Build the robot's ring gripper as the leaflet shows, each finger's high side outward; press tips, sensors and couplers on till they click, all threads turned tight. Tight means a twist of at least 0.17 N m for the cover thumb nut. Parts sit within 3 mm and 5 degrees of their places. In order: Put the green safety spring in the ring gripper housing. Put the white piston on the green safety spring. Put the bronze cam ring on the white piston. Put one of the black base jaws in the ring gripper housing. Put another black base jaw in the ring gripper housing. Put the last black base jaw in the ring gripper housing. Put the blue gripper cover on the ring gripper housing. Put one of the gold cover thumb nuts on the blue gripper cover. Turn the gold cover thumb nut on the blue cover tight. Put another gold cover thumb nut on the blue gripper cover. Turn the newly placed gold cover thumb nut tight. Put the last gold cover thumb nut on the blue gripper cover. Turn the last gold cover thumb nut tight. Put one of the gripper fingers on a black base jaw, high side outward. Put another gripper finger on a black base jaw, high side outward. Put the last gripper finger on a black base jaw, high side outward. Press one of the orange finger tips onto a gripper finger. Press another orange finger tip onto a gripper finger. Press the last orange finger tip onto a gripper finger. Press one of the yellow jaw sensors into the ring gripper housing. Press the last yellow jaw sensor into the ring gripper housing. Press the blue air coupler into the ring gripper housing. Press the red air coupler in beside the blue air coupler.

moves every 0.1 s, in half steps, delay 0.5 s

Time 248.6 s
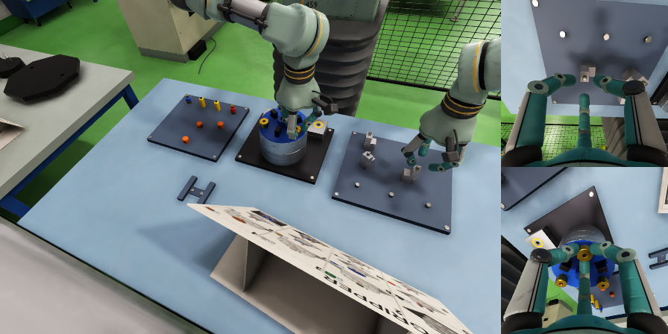C553 R512615364500600500401500512019t500483646i516509645m485509645e459546410 L583624341500600500401500485032t500524646i521488646m480488646e647562370

R498496504500640500500
R498496504500640500500
R498496504500636500500e502532496
R498496504500614500500t500516492i482490489m519488488
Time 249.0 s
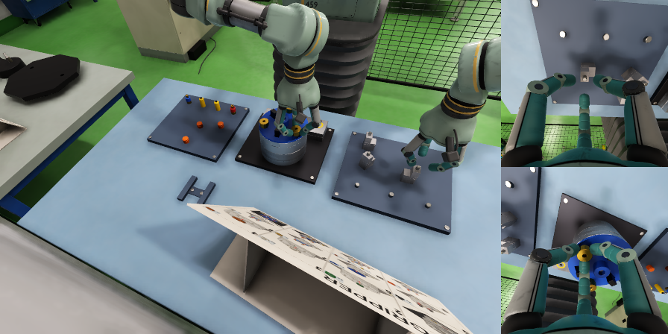C553 R512615364500600500428500569019t500483646i515509645m485509646e458550410 L582624341500600500401500485032t500524646i521488646m480488646e647562370

R498496504500588500500
R498496504500554500500t500513493i485491491m516490490
Rt500511494i487493493m513491492
hold
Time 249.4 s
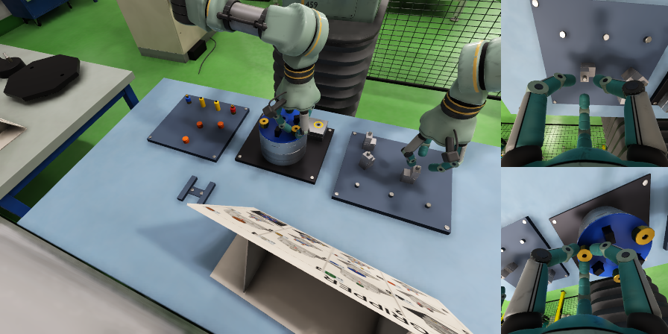C553 R512615364500600500494501600019t500483646i515509645m485509646e458554410 L582624341500600500401500485032t500524646i521488646m480488646e647562370

Rt500514493i484491491m517489490
Rt500518491i480489488m521487487
Rt500519490i479488486m523486485
R498494504t500514493i484490490m517489489
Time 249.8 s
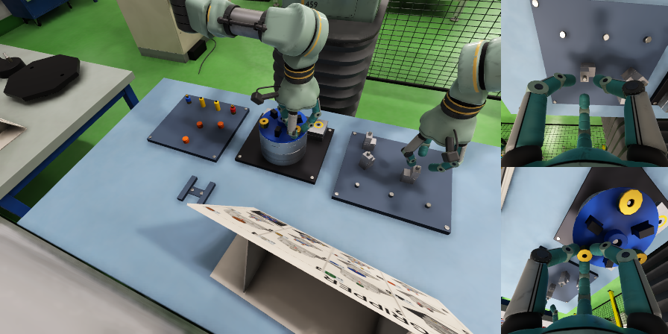C553 R512615364500600499540500592019t500483646i515509645m484509646e458556410 L582624341500600500401500485032t500524646i521488646m480488646e647562370

R498492504t500505498i494497497m506496497
R498488504t500499500i501500500m499500500
R498486504t500498500i502501500m498501500
R498486502500498500500t500497500i503501500m498501500
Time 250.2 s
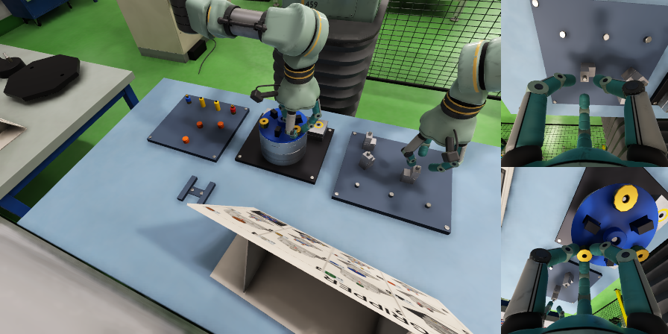C553 R512615364500600500541500591019t500483645i515509645m484509646e458557410 L582624341500600500401500485032t500524646i521488646m480488646e647562370

R500488502500484500500i502501500
R500494502500466500500
R500496504500436500500
R500498504500416500500t500499500i501501500m499501500
R498500504500414500500t500498500i502501500m498501500
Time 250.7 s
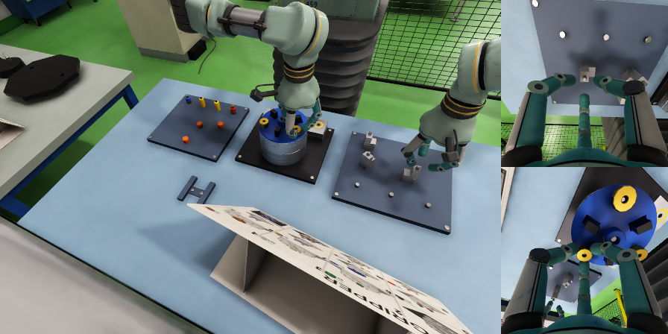C553 R512614365500600500541500591024t500480646i517510646m482510646e457556410 L582624341500600500401500485032t500524646i521488646m480488646e647562370

R500502504500428500500i502501501
R498502504500452500500m499501501
hold
hold
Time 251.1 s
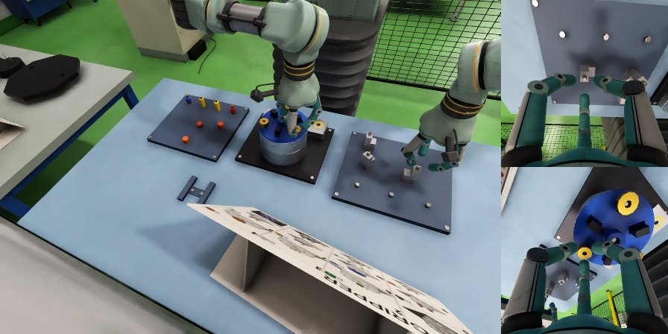C553 R512613364500600500516500599027t500478646i518511646m481510646e458553410 L582624341500600500401500485032t500524646i521488646m480488646e647562370

hold
hold
hold
R500502502t500503501i496498500m504498500
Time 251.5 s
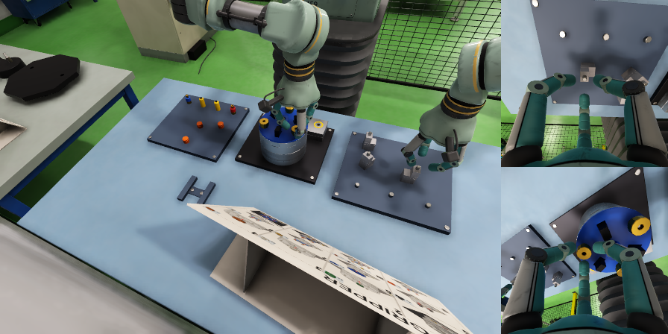C553 R512613365500600500485500599031t500477646i520512646m479511647e458552410 L582624341500600500401500485032t500524646i521488646m480488646e647562370

R500504502t500504501m505497500
Rt500504500i496497500m505497499
R500502504500502500500t500503500m502499500
R498500504500516500500t500507497i492495496m509495495
R498500504500534500500t500513494i484491491m517490490
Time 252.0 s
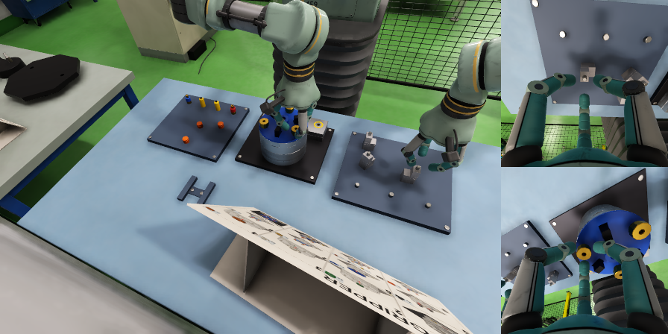C553 R512613365500600500483500598030t500477646i520512647m480511647e458552410 L582624341500600500401500485032t500524646i521488646m480488646e647562370

R498498502500564500500t500516491i480489487m521488486
R498498502500590500500m520488488e498528500
R498496502498610500500t500516492i480489488m521488488
R498496504498618500500m521487487
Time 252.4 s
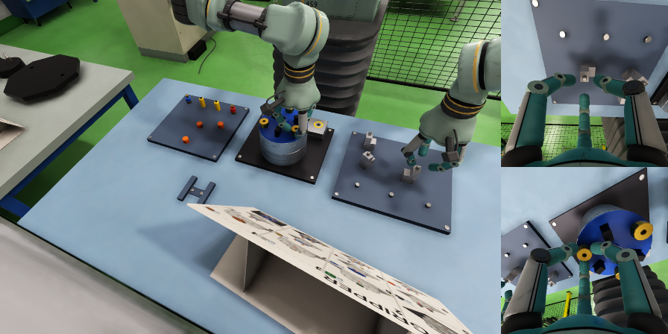C553 R512614364500600500485500599021t500481647i516509647m484509647e458552410 L582624341500600500401500485032t500524646i521488646m480488646e647562370

R498496504500622500500
R498496502500624500500
R498496502500624500500
R500496504500620500500t500517491i478489486m522486485
